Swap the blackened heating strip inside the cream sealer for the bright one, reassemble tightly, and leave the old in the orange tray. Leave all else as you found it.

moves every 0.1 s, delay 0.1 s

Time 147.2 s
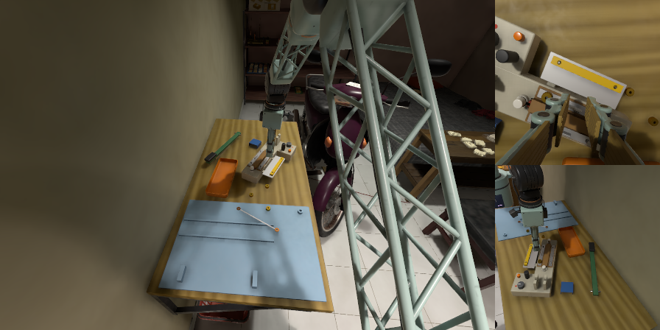C542 R530654449500600498468498405028e540492359

R504507531502540499500
R502509520502537500500
R502509510502533500500
R501506503502521500500
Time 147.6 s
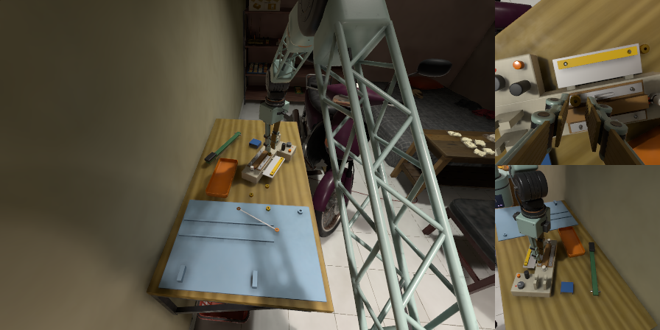C542 R531656460500600498422499438028e541501367

R500502501
hold
hold
R499506500
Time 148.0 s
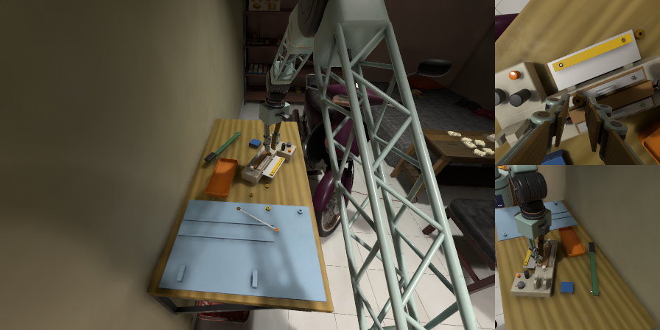C542 R531657461500600500414499448028e541502367

R499511500
R499515500
R500515500
R500511500
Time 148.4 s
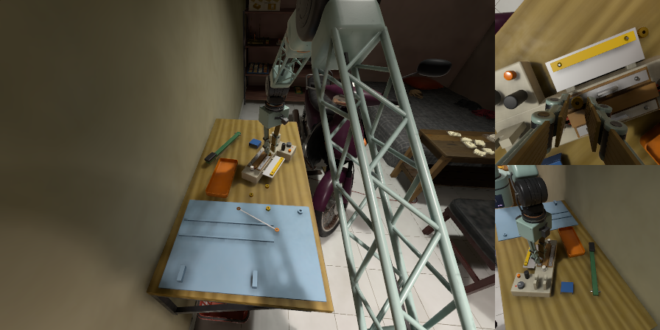C542 R531662461500600500415500448027e541504369

R500506500500500500473
hold
hold
hold
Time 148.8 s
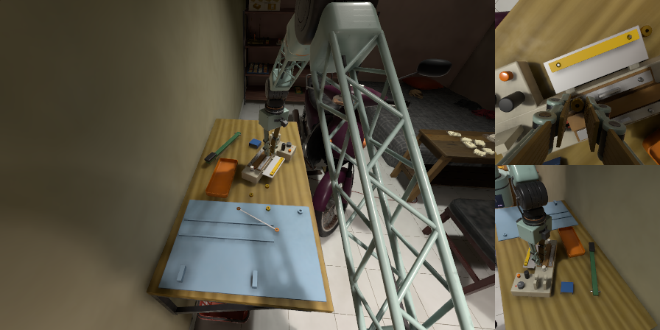C542 R531664461500600500415500448021e541505370

hold
hold
R500500500500498500500
R500500500500483500500
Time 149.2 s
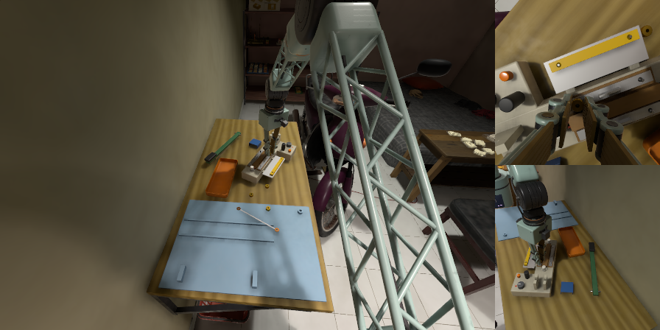C542 R531664461500600500415500448020e541506370

R500500500501467500500
R500500500501459500500
R500499500500458500500
R500499500499459499500
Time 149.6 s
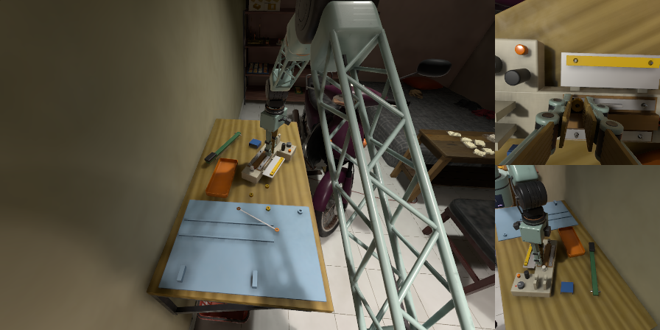C542 R531664461499600501448500414019e541505370

R500499500500459499500
R500499500500458500500
R500499500500459500500
R500499500500459500500
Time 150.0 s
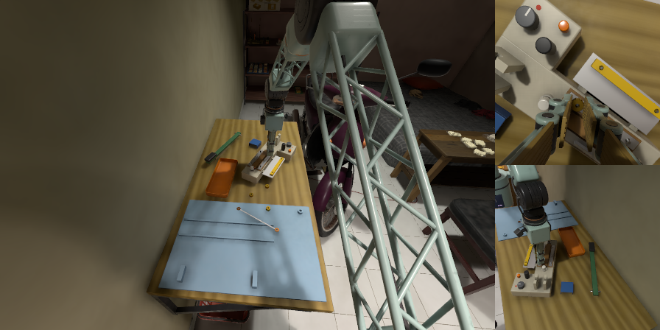C542 R531664461500600500508500400019e541505370

R500499500500459500500
R500499500500458500500
R500499500500458500500
R500499500500459500500
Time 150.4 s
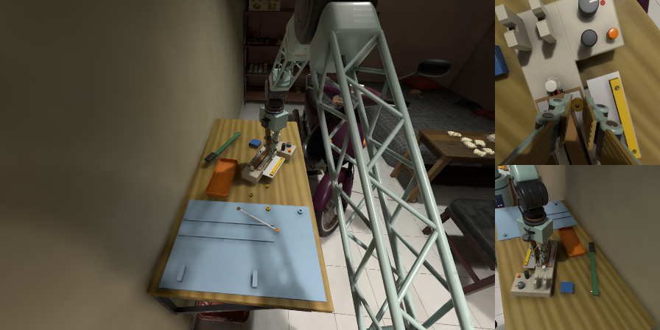C542 R531664461500600500564500423019e541505370

R500499500500459500500
R500499500500459500500
R500499500500459500500
R500499500500458500500
